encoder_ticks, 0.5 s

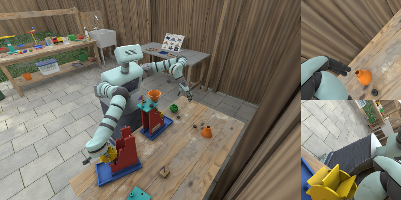R joints 127 29 131 75 -6 132 -97, 466 -446 190, 8 19 -98, -94 34 -1, 39, tips 13 12 104, 18 63 105, 3 63 105. L joints 108 71 -67 116 104 -100 102, 559 160 276, 0 0 -100, -100 0 0, 81, tips 13 10 103, 18 -89 104, 3 -90 105. Torso joints 125. Base. Camera 970 -599 867, -57 57 -59, 72 69 -3
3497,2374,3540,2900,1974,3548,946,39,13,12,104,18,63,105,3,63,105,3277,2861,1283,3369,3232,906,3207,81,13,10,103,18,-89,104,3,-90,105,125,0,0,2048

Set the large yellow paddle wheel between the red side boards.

3483,2334,3548,2911,2023,3541,968,24,14,29,101,17,53,103,3,56,102,3277,2861,1284,3369,3232,907,3207,81,13,10,103,18,-89,104,3,-90,105,125,0,0,2048
